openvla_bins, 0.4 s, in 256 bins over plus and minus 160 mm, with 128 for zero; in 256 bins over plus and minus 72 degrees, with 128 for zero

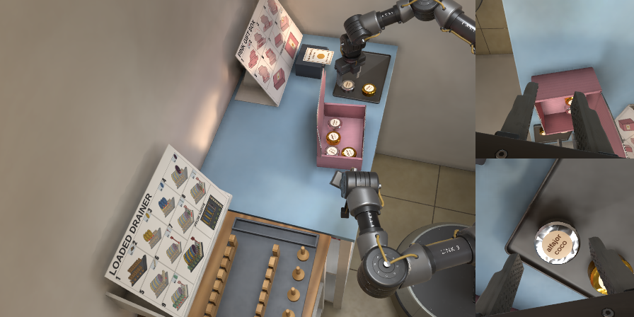R 441 -320 1930, 11 51 85, 88 -44 15, 70. L 348 85 1539, 12 5 99, -89 -44 13, 36. Base. Camera 2382, -13 -55 -83

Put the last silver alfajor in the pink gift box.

134 146 154 128 128 129 115 128 128 128 128 128 128 83 128 128 128
